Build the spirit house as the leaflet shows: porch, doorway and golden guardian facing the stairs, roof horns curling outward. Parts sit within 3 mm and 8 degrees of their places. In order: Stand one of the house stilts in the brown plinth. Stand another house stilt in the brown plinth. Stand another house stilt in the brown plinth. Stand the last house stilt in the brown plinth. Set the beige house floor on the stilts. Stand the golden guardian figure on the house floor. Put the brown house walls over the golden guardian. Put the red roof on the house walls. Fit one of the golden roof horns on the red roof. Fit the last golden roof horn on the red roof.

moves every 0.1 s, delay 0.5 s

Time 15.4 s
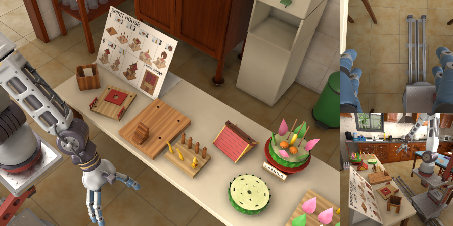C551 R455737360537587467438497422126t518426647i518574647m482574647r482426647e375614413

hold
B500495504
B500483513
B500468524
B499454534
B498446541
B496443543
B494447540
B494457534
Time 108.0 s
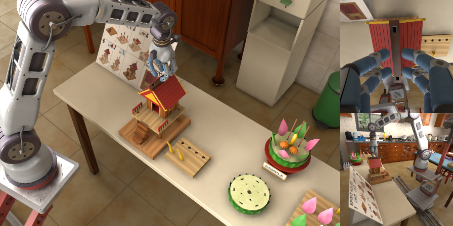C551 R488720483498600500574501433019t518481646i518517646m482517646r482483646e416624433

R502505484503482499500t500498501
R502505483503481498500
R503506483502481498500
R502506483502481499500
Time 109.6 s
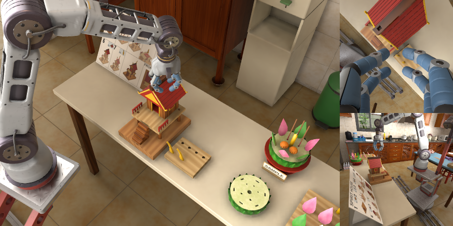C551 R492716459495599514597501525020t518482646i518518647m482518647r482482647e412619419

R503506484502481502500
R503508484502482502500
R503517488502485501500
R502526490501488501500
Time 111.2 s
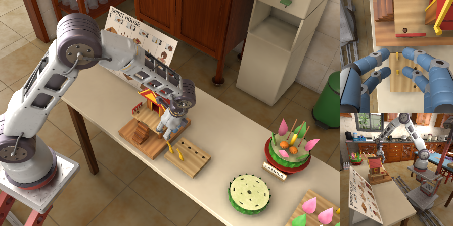C551 R494766444480597515565502576020t518482646i518518647m482518647r482482647e442637420

hold
hold
R500503500
R500507500
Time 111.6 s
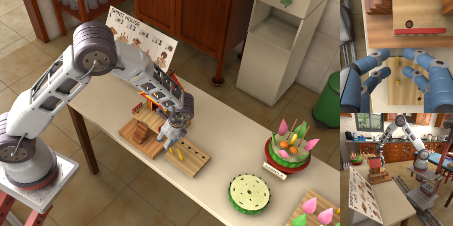C551 R494777444480597515565501576020t518482646i518518647m482518647r482482647e448643421

R500513501
R500517501500500501500t500501500i500498500m500498500r500502500
R501520501t500504500i500495500m500495500r500505500
R501519500t500504500i500495500m500495500
R500515500501501500500t500504500i500495500m500494500r500505500
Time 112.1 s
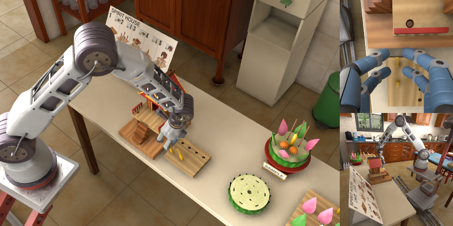C551 R494777444480597515565501576020t518482646i518518647m482518647r482482647e448643421

R500509500t500504500i500495500m500494500r500505500
R500505500t500504500i500495500m500494500r500505500
Rt500504500i500495500m500494500r500505500
Rt500504501i500494500m500499500r500501500
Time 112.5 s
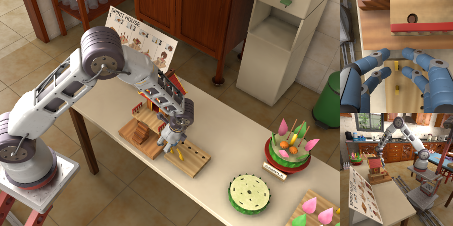C551 R494785444479597515565502576015t518484646i518515647m482515647r482485647e453648422

Rt500504500
Rt500505500r500500499
Rt500503498i500495497m500492497r500507497
Rm500491497r500508497
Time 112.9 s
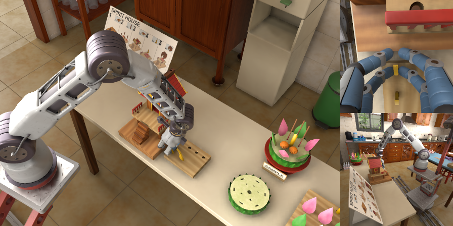C551 R494789444479596516565501576004t518489646i518510647m482509647r482490647e455650422

R500499500m500492497
R500496500r500507498
R500492500
R500485500
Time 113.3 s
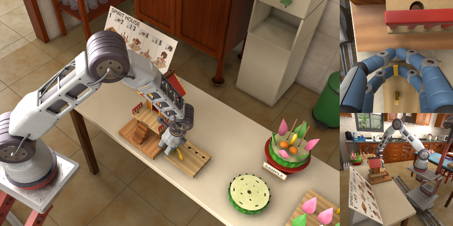C551 R494789444479597516565501576000t519493647i518507647m482510647r482489647e454650422

R500478500
R500467500
R500459500
R500452500
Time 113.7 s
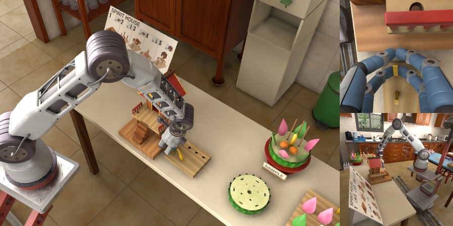C551 R494788444479597516565501576000t519493646i518505646m482508647r482490647e454649422

R500449501500500501500
R500449502500501501500
R500454504500504500500
R500462509500508500500
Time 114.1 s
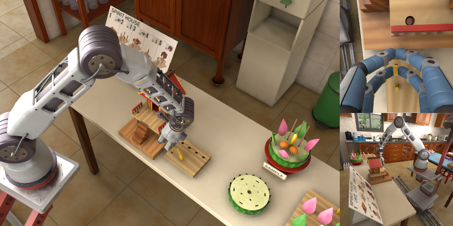C551 R494779444480597516565501576000t519493646i518505646m482508647r482490647e449644421

R501471515500512501500
R502479519500515501500
R502482520500518500500
R502484522500519500500
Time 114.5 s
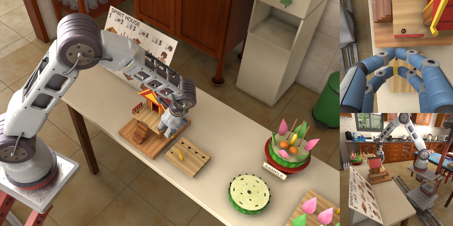C551 R494755445480596516566501575000t519493646i518505646m482508647r482490647e435632418

R502485522501519500500
R502485522501519500500
R502484522501519500500
R502484522500518500500t500502499
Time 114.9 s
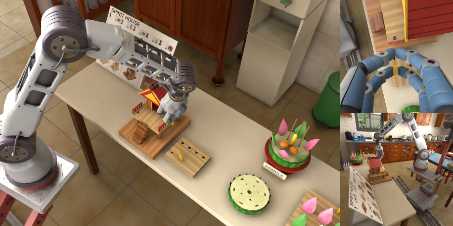C551 R495744450482597519577502563000t519493646i518505646m482508647r482490647e431629419

R502485522500518500500
R502485522500519500500
R502484522501519500500
R502484522501519500500t500502499
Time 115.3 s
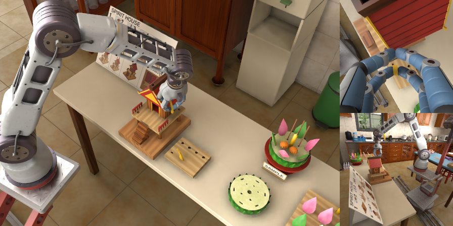C551 R496737460488596523592502539000t519493646i518505646m482508647r482490647e426626421

R502485523501519500500
R502485523500519500500
R502484522500518500500
R502484522500518500500
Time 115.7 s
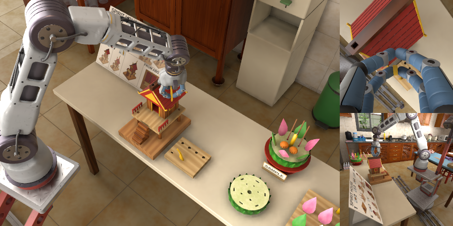C551 R497731469495597525599502512000t519492646i518505646m482508647r482490647e422625423

R502484522501519500500
R502484523501519500500
R502485522500519500500
R502489521500518500500
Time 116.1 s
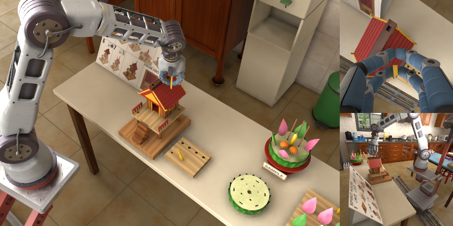C551 R498724479502597526599502484000t519492646i518505646m482508647r482490647e419623426

R501493519501516500500
R501501515501512500500
R501509510500508500500
R501513505500504500500
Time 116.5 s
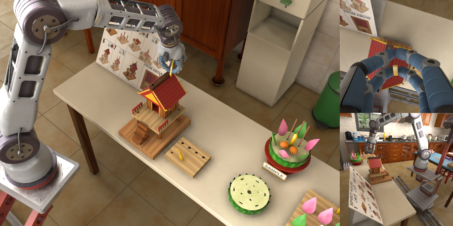C551 R499717489510596525591502458000t519492646i518505646m482508647r482490647e416623429

R500511502
R500506500
R500502500
hold
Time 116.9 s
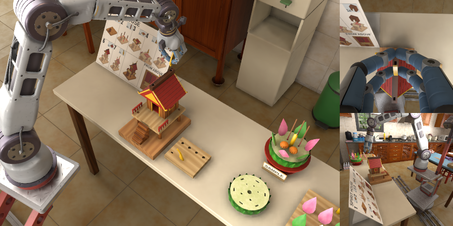C551 R500715497515596522578502437000t519492646i518505646m482508647r482490647e416624433

hold
hold
R500501500
R501502500500500501500
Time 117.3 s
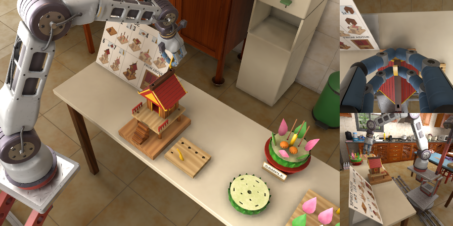C551 R500718498516596521576502435000t519492646i518505646m482508647r482490647e417625434

R501504499
R501505499500500501500
R500506499
R501506500
R500506500
R500506500
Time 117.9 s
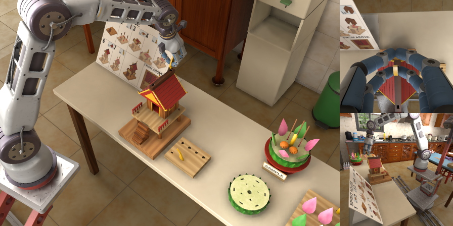C551 R501719498515597521576503435000t519492646i518505646m482508647r482490647e418625434

R500506500
R500506500
R500505500
R500503500i500497498
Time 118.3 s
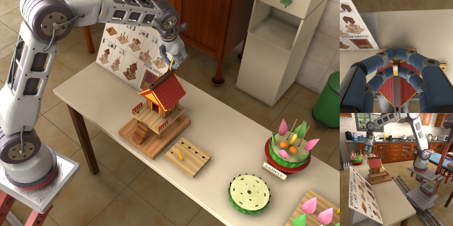C551 R501722498514597521576503435000t519492646i518505646m482508647r482490647e419626435

hold
R500501500
hold
hold
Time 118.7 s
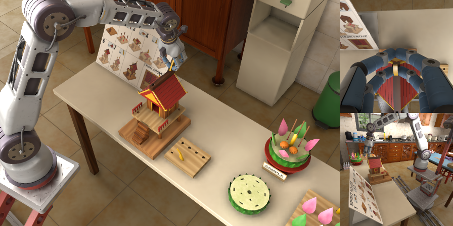C551 R501724497514597521576503435000t519492646i518505646m482508647r482490647e419626435

Rt500501499i500498499m500494497r500506497
Rt500497500i500503500m500500499r500501499
Rt500493501i500509501m500506500r500496500
R500500500t500492501i500510501m500508500r500494500
R500497500m500507500r500494500
R500492500m500504500r500496500
R500486500r500499500
